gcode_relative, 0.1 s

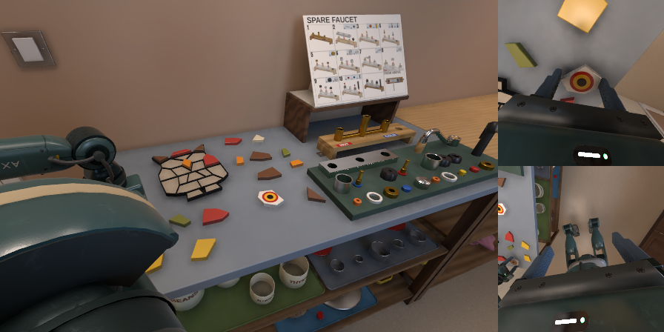R 349 -46 352, 0 0 -100, 0 -100 0, 110. L 144 491 31, 1 0 -100, -97 24 -1, 70. Base. Head 45 34. Camera 92 63 435, 58 58 -57, 71 -71 0

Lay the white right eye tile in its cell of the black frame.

T2 G91 G1 X8.0 Y4.9 Z11.5 A0.0 B-0.1 C-4.8 S65.4
